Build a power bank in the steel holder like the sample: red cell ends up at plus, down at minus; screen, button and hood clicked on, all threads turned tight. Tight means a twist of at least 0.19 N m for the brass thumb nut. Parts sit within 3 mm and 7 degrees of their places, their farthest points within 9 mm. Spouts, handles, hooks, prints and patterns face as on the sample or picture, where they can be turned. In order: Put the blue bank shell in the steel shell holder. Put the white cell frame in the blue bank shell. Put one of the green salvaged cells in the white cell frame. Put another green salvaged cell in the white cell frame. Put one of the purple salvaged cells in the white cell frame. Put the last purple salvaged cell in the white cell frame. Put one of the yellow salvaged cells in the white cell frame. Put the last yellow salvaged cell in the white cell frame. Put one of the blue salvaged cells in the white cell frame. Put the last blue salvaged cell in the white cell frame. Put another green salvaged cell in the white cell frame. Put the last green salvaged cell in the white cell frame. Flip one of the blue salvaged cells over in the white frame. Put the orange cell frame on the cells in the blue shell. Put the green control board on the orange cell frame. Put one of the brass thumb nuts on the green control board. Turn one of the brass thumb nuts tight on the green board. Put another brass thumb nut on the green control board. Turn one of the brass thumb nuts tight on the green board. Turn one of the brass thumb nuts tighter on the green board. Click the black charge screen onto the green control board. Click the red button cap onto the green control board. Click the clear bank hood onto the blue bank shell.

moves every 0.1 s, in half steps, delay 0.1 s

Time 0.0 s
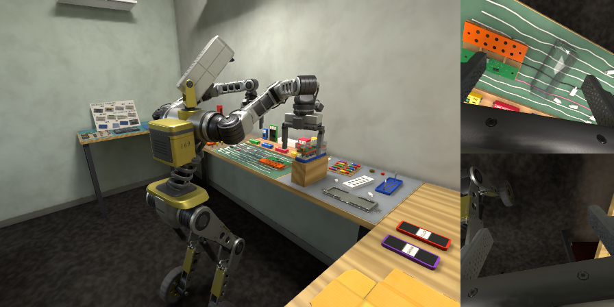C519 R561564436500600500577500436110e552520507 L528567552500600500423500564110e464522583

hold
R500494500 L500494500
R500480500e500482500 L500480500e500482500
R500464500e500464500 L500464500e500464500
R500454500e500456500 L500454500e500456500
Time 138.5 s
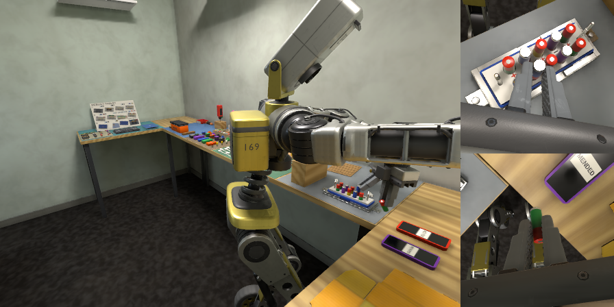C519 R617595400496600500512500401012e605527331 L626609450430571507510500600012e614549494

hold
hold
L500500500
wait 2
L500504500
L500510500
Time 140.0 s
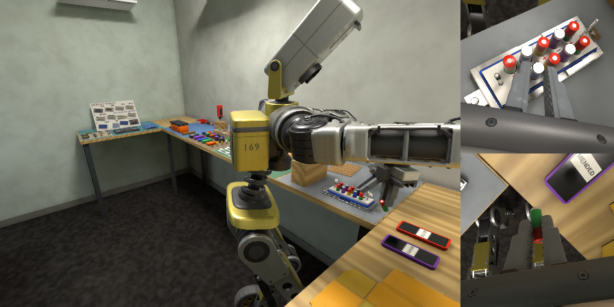C519 R617595400496600500512500401012e605527331 L625609450430571507510500600016e614549494

R518504567496500524500e549500578 L495456558497500472500
R524504589496502533500 L495474566497500466500
R526504601496502535500 L495482572497500463500
R526504603496500535500 L494482571497500463500
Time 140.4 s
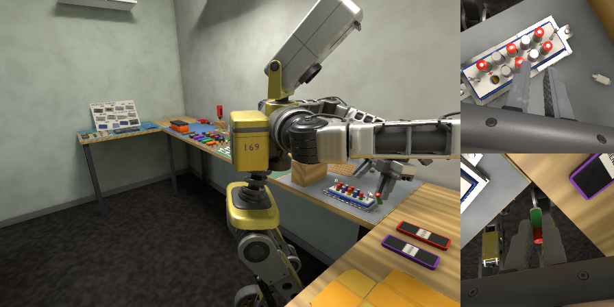C519 R621596414479598497511499401012e615528347 L625599461446584505510500600016e611537514

R526504601497500534500 L494482568496500465500
R526506598497500534500 L495482569497500466500
R524524586497500528500 L495482569497502466500
R519546568497502523500 L495484566497502466500e429482573
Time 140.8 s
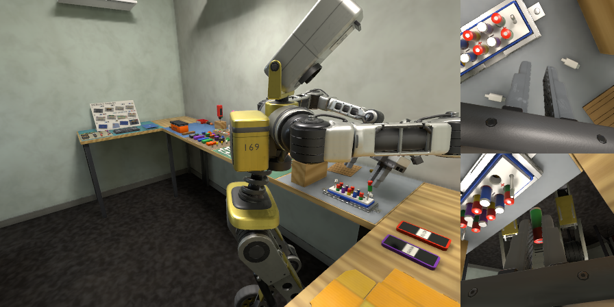C519 R626597436453588494512500401012e622536375 L624595477472596503510500600016e600530535

R513554538499502513500 L497496548497500475500e445488549
R506548511 L497510528499500484500e466502528
R503530497 L499512513501500493500
hold
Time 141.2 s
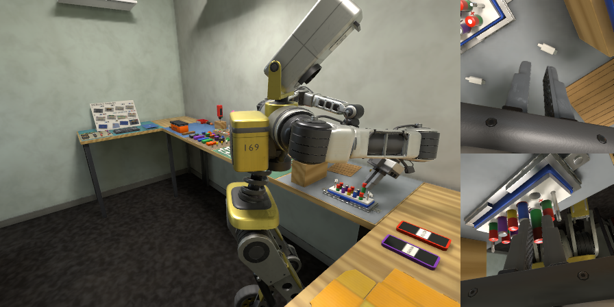C519 R629607446443582494511500401012e621546391 L623595488491600501510500599016e588529546

hold
hold
hold
R503508500
R503516500
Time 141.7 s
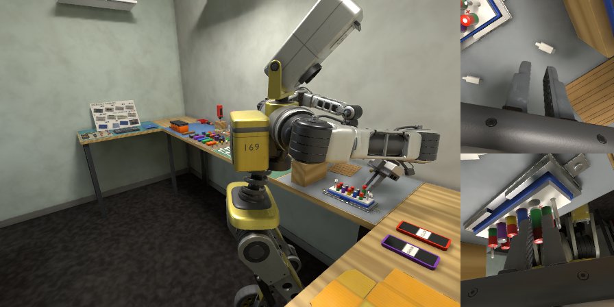C519 R629608445443582494511500401012e621546391 L623595488492600501510500599016e587529547

R501516499
R500510500
R500506500
hold
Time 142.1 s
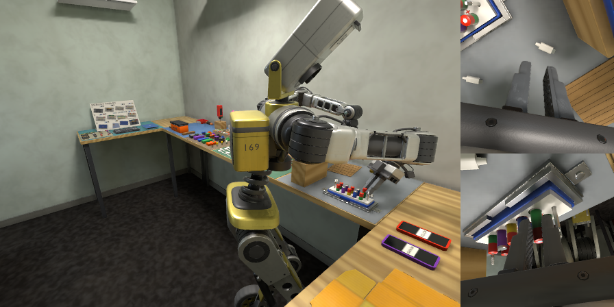C519 R629611445443582494511500401012e620548392 L623595488492600501510500599016e587529547

hold
hold
R500504500
R500508500
R500512500
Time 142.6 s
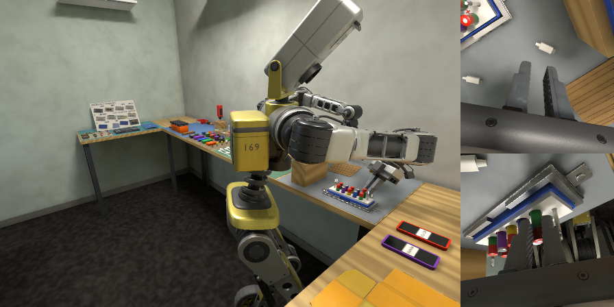C519 R629611445443582494511500401012e620548392 L623595488492600501510500599016e587529547

R500512500500500500510
R500508500499500501504
hold
hold
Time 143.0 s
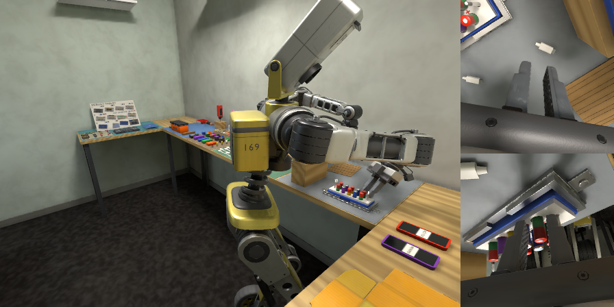C519 R629614445443582494511500401020e620549393 L623595488492600501510500599016e587529547

R500496500 L500500503500500500540
R500484500 L500494508500494500540
R500466497501500499500 L501486518500486500533
R497446483503496494500 L501472533500478497500
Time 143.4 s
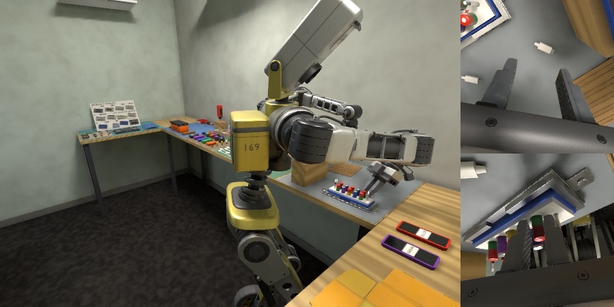C519 R629612445443582493511499401016e620549393 L623595489492600501508500600057e587529547

R495434466504490490540e516448445 L501464544501470496500
R492440438506482486540e512444418 L500460548501466496500
R485458419509478483540 L501458550500464497500
R483466412511476480540 L503458551501464499500
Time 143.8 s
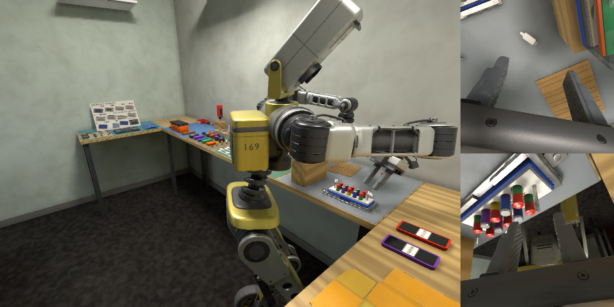C519 R628600438450586492519502402052e622539380 L624587498495600500487500599064e579527552

R486466412510474479540 L503458551503464497500
R486468412510474479519e476462399 L503460551501464496500
R485468414510474479500e468464402 L503460551501464496500
R483466412509474480500e458468401 L501460550503466497500
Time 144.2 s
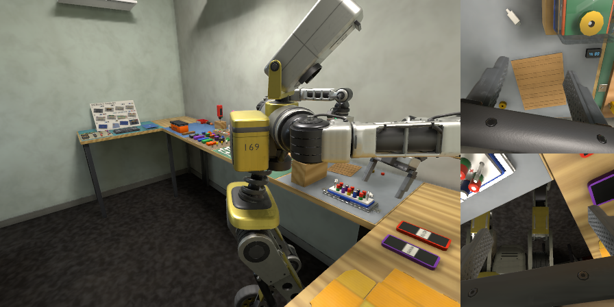C519 R624593419466594491537505407110e619530356 L624578509497600499460500592064e571526556

R485466414510476482500 L501462547501468499500
R485466414511476480500 L503470537501474499500
R485466414510474479500 L501480524501476499500
R486466415509476480500 L500490511501446499500
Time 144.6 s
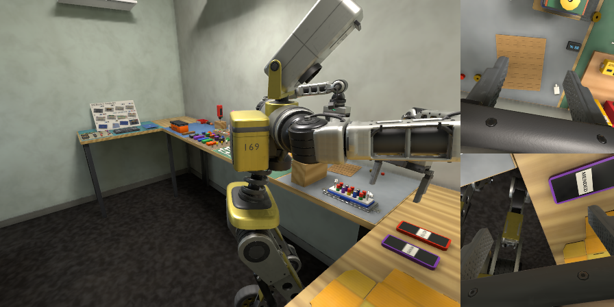C519 R621585399483598495555505416110e607525334 L625570519499600500440500580064e566525558

R488468422507478482500 L500498503501412499500
R490476442506482486500 L500500500500396500500e499490499
R493486462503488492500 L500500500500394500500
R496492482 L501500501500392500500
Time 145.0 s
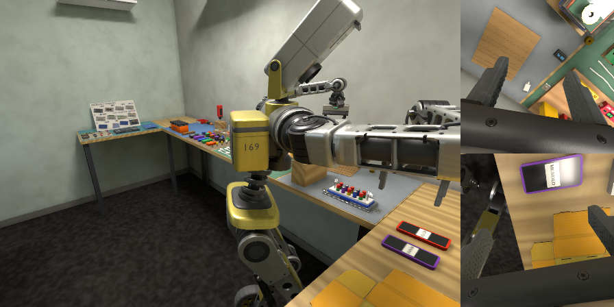C519 R618579383498600499568501427110e590526317 L625569520500600500406500534064e565525559

L500502500500400500500
R500500500500500500500 L500502500500438500500
L500500500500478500500
hold
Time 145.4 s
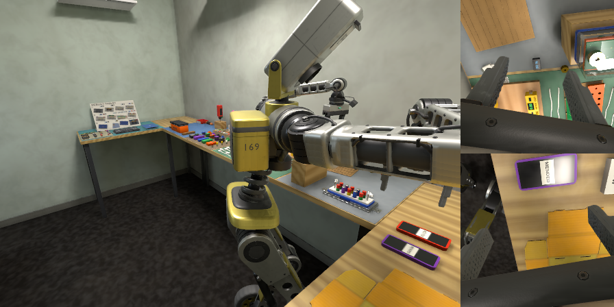C519 R617577381500600500570500429110e587526315 L625569521500600500405500468064e565525559

hold
B499500501
B495500509
B486500524
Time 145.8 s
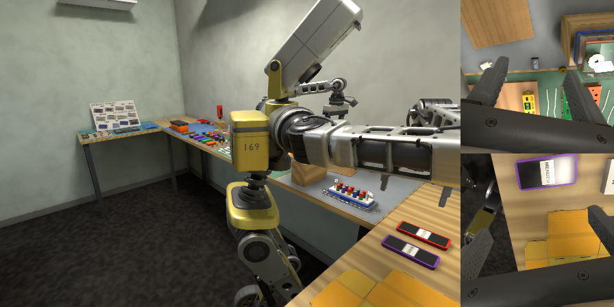C519 R617578381500600500570500429110e587526315 L624569521500600500406500466064e564525559

R499500501 B477499541
R497498503 L494500503 B469498554
B464498562
R500500500 B463498565
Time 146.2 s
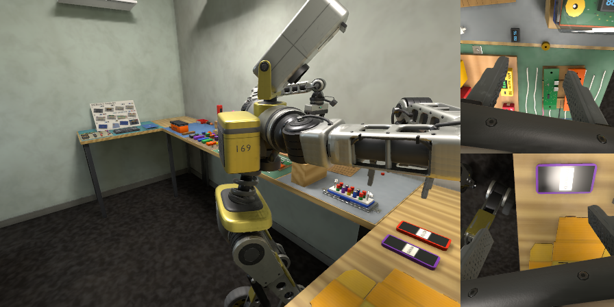C519 R612578392500600500579500439110e591526321 L601569531500600500411500454064e541525560

B465498563
B469498556
B475499544
B484500528
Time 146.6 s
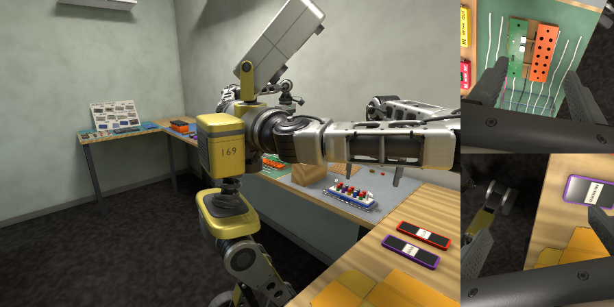C519 R604578405500600500589500454110e596526332 L566569540500600500421500439064e501525557

L503500500 B494500511
R501502499 L506500500
hold
hold
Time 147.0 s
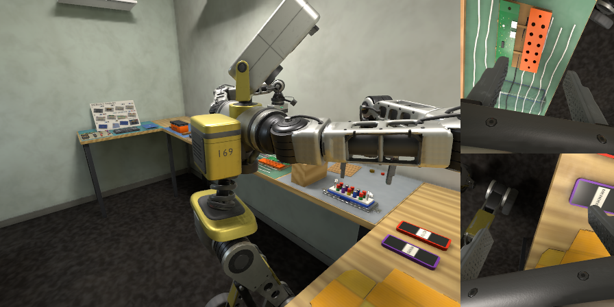C519 R602578407500600500590500457110e597526335 L561569541500600500423500436064e490525555

R500498500
hold
hold
hold
L497518503
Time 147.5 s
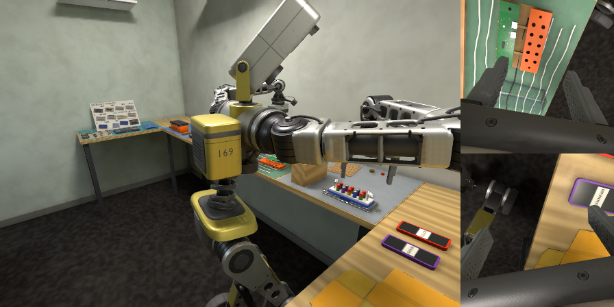C519 R602578407500600500590500457110e597526335 L561569541500600500423500436064e491525555

L494542506
L489572511
L487594515
L486604517
